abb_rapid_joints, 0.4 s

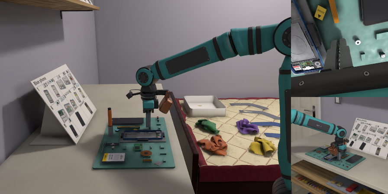R joints 23 3 110 0 67 152, 616 -231 832, 0 0 -100, 10 -100 0, 4. Base. Camera 538 821 1274, 8 -95 -29, -100 -8 -1
MoveAbsJ [22.6,3.0,110.1,0.1,66.8,151.8], vmax, fine, tool0;
g_MoveTo 3.9;
Set_base [0.0,0.0,0.0];

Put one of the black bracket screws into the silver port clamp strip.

MoveAbsJ [22.6,2.6,109.2,0.1,68.0,151.9], vmax, fine, tool0;
g_MoveTo 6.7;
Set_base [0.0,0.1,0.0];
